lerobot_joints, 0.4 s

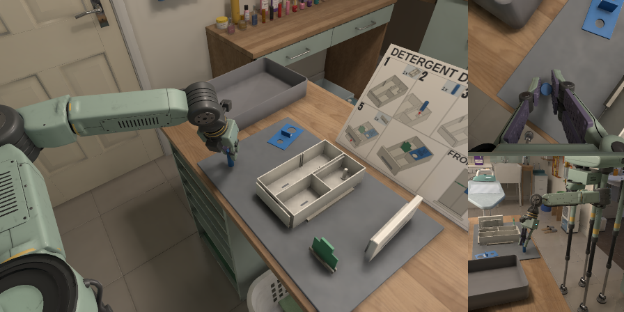R joints -80 104 91 116 99 70 -61, 729 194 866, 38 15 -91, 36 -93 0, 17. Torso joints 619. Camera 319 -242 1429, 50 51 -70, 66 -75 -8
{"j1.pos": -79.9, "j2.pos": 104.3, "j3.pos": 90.8, "j4.pos": 116.0, "j5.pos": 98.8, "j6.pos": 70.3, "j7.pos": -61.4, "grip.pos": 14, "t1.pos": 619.0}

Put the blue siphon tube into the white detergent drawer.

{"j1.pos": -75.5, "j2.pos": 107.2, "j3.pos": 86.2, "j4.pos": 113.3, "j5.pos": 93.4, "j6.pos": 72.9, "j7.pos": -58.7, "grip.pos": 0, "t1.pos": 618.9}
